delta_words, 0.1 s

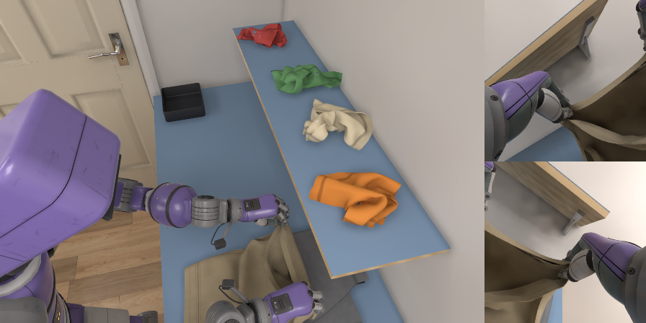R 138 761 228, 59 79 17, 76 -61 23, 0, tips 15 37 125, 22 50 126, 5 52 127, -12 47 122. L 91 761 430, 60 79 10, -78 61 -14, 0, tips 16 -36 124, 21 -48 125, 5 -48 126, -13 -47 121. Base. Camera 1700, -2 76 65, 100 3 0

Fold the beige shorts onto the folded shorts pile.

R right 20 down 16 away 5 cw 1 tipleft 1t506543476i496475487m500484491r500500500 L right 19 down 16 away 5 ccw 1t504461478i497523487m500513492
